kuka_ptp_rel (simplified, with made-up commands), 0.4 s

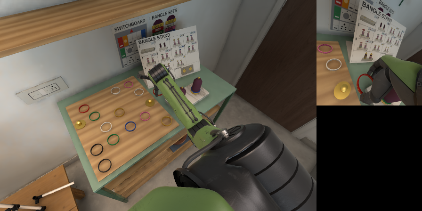R joints 19 25 97 -92 50, 546 -371 121, 1 7 -100, 61 -79 -5, 54, tips 16 12 124, 21 82 126, 4 80 126, -12 76 122. Torso joints 740. Base. Head -37 53. Camera 110 -44 707, 48 -36 -80, -60 -80 0

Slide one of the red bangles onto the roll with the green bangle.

PTP_REL {A1 4.28, A2 5.80, A3 -0.51, A4 -9.30, A5 11.24}
GRIP(39.0)
SET_thumb({thumb_x -1.6, thumb_y -0.1, thumb_z -0.6})
